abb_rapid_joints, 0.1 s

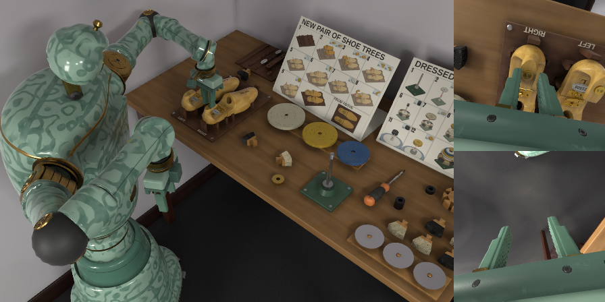R joints 143 49 -107 130 -89 104 -133, 338 -185 1119, -1 0 -100, 7 100 0, 53. L joints 62 86 -52 132 127 -113 136, 344 363 972, 0 -2 -100, -80 60 -1, 24. Torso joints 299. Base. Camera 624 -868 1982, -13 70 -71, 99 13 -6
T_ROB_R: MoveAbsJ [143.4,48.9,-107.1,129.5,-89.1,104.4,-133.5], vmax, fine, tool0;
T_ROB_R: g_MoveTo 52.6;
T_ROB_L: MoveAbsJ [62.3,85.9,-51.7,132.5,127.2,-113.1,135.7], vmax, fine, tool0;
T_ROB_L: g_MoveTo 23.5;
Set_torso [299.1];
Set_base [0.0,0.0,0.0];

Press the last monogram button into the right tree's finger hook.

T_ROB_R: MoveAbsJ [143.4,48.8,-107.0,129.5,-89.1,104.4,-133.4], vmax, fine, tool0;
T_ROB_L: MoveAbsJ [63.7,88.5,-50.3,132.1,130.9,-114.4,134.0], vmax, fine, tool0;
T_ROB_L: g_MoveTo 28.1;
